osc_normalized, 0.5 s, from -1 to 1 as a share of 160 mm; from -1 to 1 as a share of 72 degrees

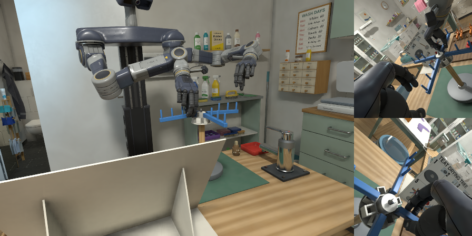R 506 107 246, 5 -14 -99, 100 -6 6, 11, tips 14 33 125, 24 58 126, 6 60 125, -10 43 56, -22 42 51. L 444 376 322, 22 -27 -94, -60 72 -35, 40, tips 15 -19 125, 24 -74 125, 6 -74 125, -10 -40 66, -21 -39 59. Base. Camera 1178 -178 402, -92 32 -23, 34 94 -5

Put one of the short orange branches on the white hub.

[0.000, 0.000, 0.000, 0.000, 0.000, 0.000, 0.66, -0.001, -0.005, -0.006, -0.005, 0.017, -0.007, 0.000, 0.010, 0.001, 0.001, -0.020, 0.034, -0.003, -0.011, 0.031, 0.000, 0.000, 0.000, 0.000, 0.000, 0.000, 0.18, 0.000, 0.000, 0.000, 0.000, 0.000, 0.000, 0.000, 0.000, 0.000, 0.000, 0.000, 0.000, 0.000, 0.000, 0.000, 0.000, 0.000, 0.000]
